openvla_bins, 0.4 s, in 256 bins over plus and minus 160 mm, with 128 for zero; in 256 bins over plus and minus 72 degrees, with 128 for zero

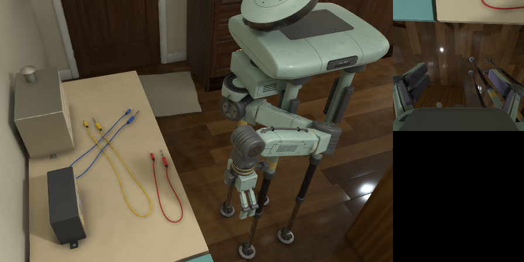R 124 207 1051, -3 72 69, -36 -65 67, 120. Base. Camera 1859, 3 -72 -69

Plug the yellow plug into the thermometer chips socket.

101 114 143 128 132 132 167 128 128 128
